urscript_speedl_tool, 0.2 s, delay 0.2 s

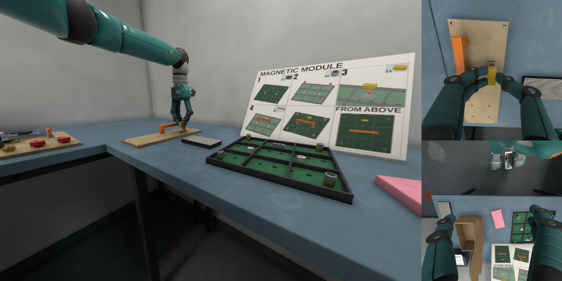R 232 -145 -9, 0 100 0, -84 0 54, 126, tips 0 -75 146, 12 74 147, -12 74 147. L -118 83 588, 0 100 1, 80 0 -60, 9, tips 0 13 144, 12 -12 146, -12 -13 146. Base. Head 33 16. Camera 940, 0 27 96, 100 0 0

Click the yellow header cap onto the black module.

speedl(in_tool([0.000, 0.000, 0.000, 0.00, 0.00, 0.00]), a=5) # right
rq_move(0) # right
set_thumb([0.000, 0.000, 0.000]) # right
set_index([0.000, 0.000, 0.000]) # right
set_middle([0.000, 0.000, 0.000]) # right
speedl(in_tool([-0.003, 0.003, 0.000, 0.01, -0.05, 0.00]), a=5) # left
rq_move(255) # left
set_thumb([0.000, 0.000, 0.000]) # left
set_index([0.000, 0.000, 0.000]) # left
set_middle([0.000, 0.000, 0.000]) # left
set_base([0.000, 0.000, 0.00])
set_head([0.00, 0.00])
